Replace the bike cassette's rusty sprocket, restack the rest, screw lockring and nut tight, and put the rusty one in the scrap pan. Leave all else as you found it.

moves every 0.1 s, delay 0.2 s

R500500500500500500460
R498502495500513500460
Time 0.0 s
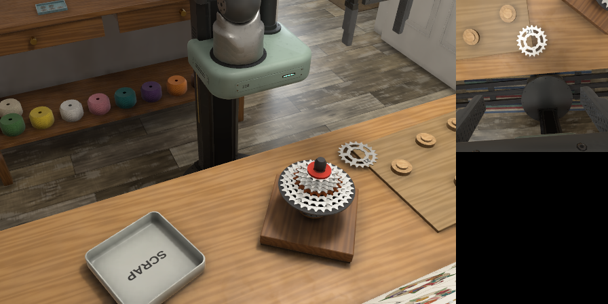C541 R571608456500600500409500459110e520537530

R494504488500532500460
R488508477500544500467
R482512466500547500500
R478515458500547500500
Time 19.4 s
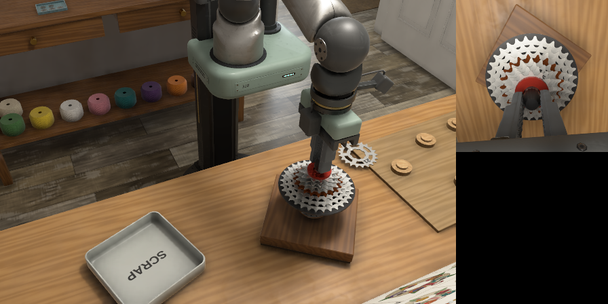C541 R541640399500600500547500412018e507563481

R501500500500459500500
R501500500500471500500
R501500500500481500510
R501500500500490500500
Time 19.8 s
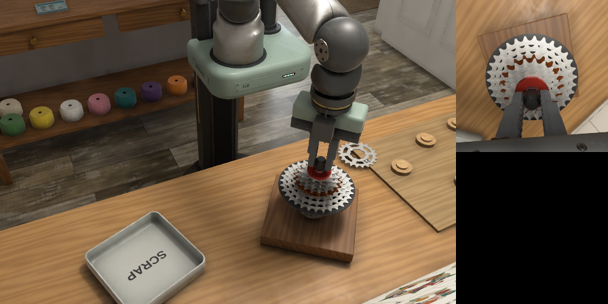C541 R541640399500600500594500467018e503565479

hold
R499500500
hold
hold
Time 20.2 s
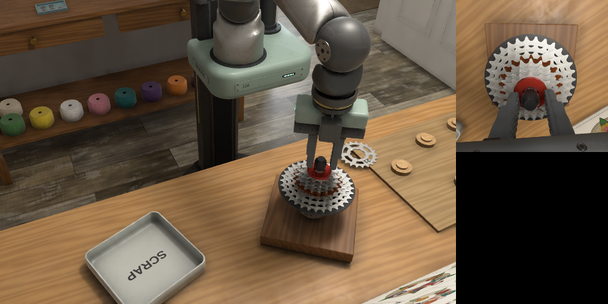C541 R542640399500600500599500485028e502566479

R500500500500524500500
R500500500500547500500
R501500500500555500500
R499500500500555500500
R500500500500555500500
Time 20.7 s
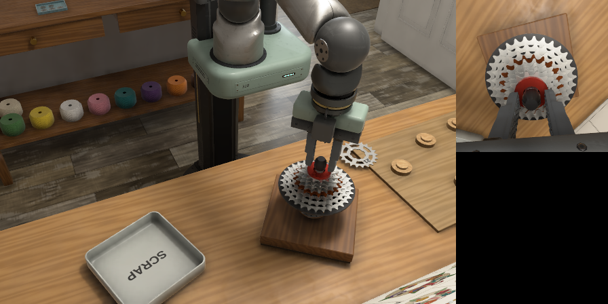C541 R542640399500600500587500451028e504565480

R500500501500555500500
R500501500500555500500
R500500500500555500500
R500499500500555500500
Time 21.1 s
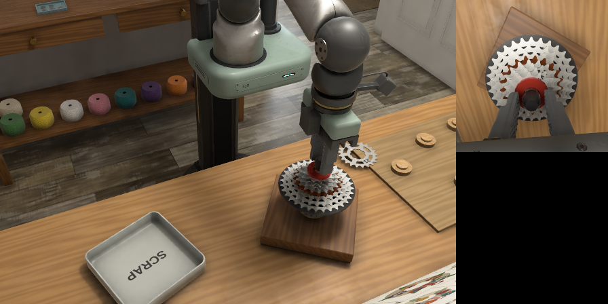C541 R542640399500600500521500402028e510563482

R500500500500555500500e508499502
R500501500500555500500
R500501500500555500500
R501500500500555500500
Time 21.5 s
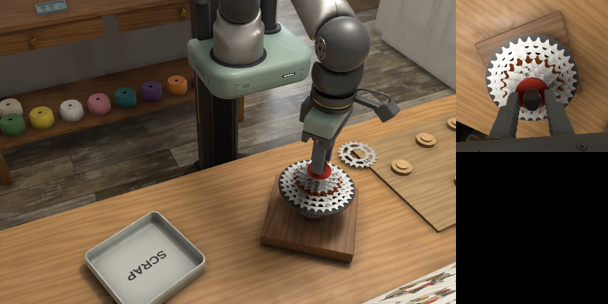C541 R542640399500600500441500419028e515562483

R500500500500555499500
R500500500500555499500
R500500500500556500500
R500500500500555500500
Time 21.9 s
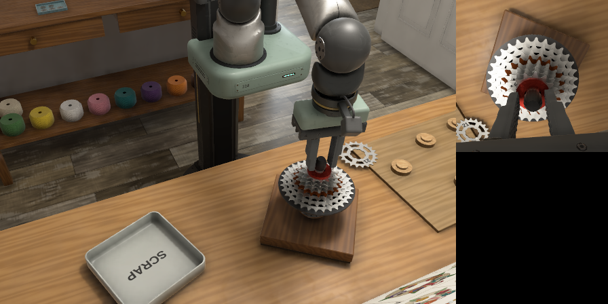C541 R542640399500600500400500490028e519561484

R500500500500555500500
R500500500500555500500
R500501500500555500500
R500500500500555500500
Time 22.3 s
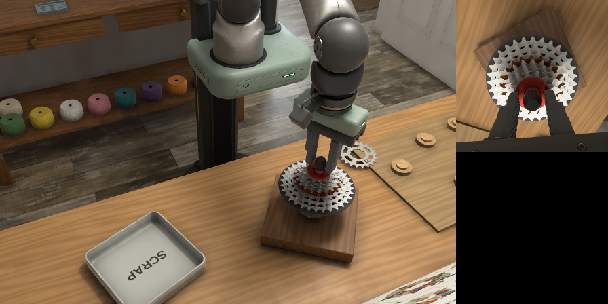C541 R541640399500600500427500569028e525561485

R500500500500555500500
R500500500500555500500
R500500500500554500500
R500500500500548500500
